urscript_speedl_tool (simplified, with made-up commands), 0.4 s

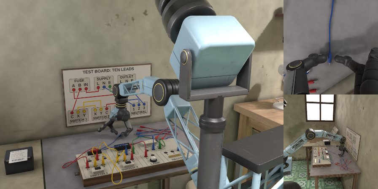R -136 684 1538, -7 100 3, -91 -8 40, 21, tips 0 -23 158, 30 122 159, 0 21 160, -30 125 157. Camera 1519, 0 27 96, 100 0 0

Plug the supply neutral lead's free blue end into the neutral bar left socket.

speedl(in_tool([0.000, -0.002, 0.022, 0.01, 0.01, -0.01]), a=5)
rq_move(221)
set_thumb([0.000, -0.001, 0.003])
set_index([0.000, 0.000, 0.000])
set_middle([0.000, 0.000, 0.000])
set_ring([0.000, 0.000, 0.000])
